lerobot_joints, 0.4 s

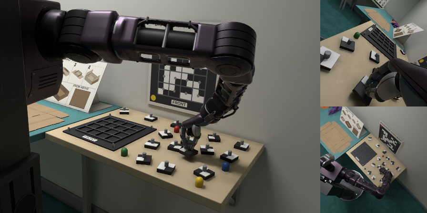R joints 60 95 -94 99 133 -46 -91, 320 -390 45, 0 0 -100, 42 91 0, 5, tips 13 30 105, 20 47 106, 5 48 105, -8 33 53, -18 33 48. Torso joints 643. Base. Camera -483 -465 404, 94 21 -28, 23 -97 6
{"j1.pos": 59.6, "j2.pos": 94.5, "j3.pos": -93.5, "j4.pos": 98.7, "j5.pos": 133.4, "j6.pos": -46.2, "j7.pos": -90.7, "grip.pos": 6, "thumb_x.pos": 12.6, "thumb_y.pos": 30.0, "thumb_z.pos": 104.7, "index_x.pos": 20.1, "index_y.pos": 47.3, "index_z.pos": 105.9, "middle_x.pos": 5.5, "middle_y.pos": 47.6, "middle_z.pos": 105.2, "ring_x.pos": -8.5, "ring_y.pos": 33.2, "ring_z.pos": 52.7, "little_x.pos": -17.6, "little_y.pos": 32.6, "little_z.pos": 47.8, "t1.pos": 643.0, "forward.pos": 0.0, "left.pos": 0.0, "turn_left.pos": 0.0}

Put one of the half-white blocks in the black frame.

{"j1.pos": 62.5, "j2.pos": 88.7, "j3.pos": -84.8, "j4.pos": 109.3, "j5.pos": 114.7, "j6.pos": -47.8, "j7.pos": -64.9, "grip.pos": 0, "thumb_x.pos": 13.4, "thumb_y.pos": 37.7, "thumb_z.pos": 102.3, "index_x.pos": 19.0, "index_y.pos": 41.9, "index_z.pos": 104.1, "middle_x.pos": 5.3, "middle_y.pos": 44.6, "middle_z.pos": 103.8, "ring_x.pos": -8.4, "ring_y.pos": 33.7, "ring_z.pos": 50.5, "little_x.pos": -17.4, "little_y.pos": 33.6, "little_z.pos": 45.9, "t1.pos": 642.9, "forward.pos": 0.1, "left.pos": -0.1, "turn_left.pos": 0.0}
